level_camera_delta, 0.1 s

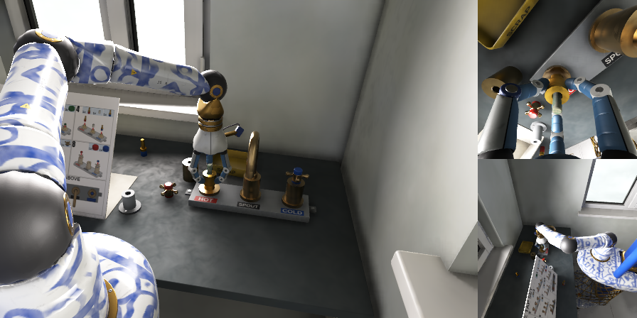R -49 498 718, 0 100 -1, 10 -1 -99, 30, tips 0 -23 146, 19 11 146, -20 11 146. Base. Camera 564, 3 52 85, 100 -6 0

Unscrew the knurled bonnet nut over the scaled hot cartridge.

R499499501500448500485t500520491i473485483m526485484 B500500500
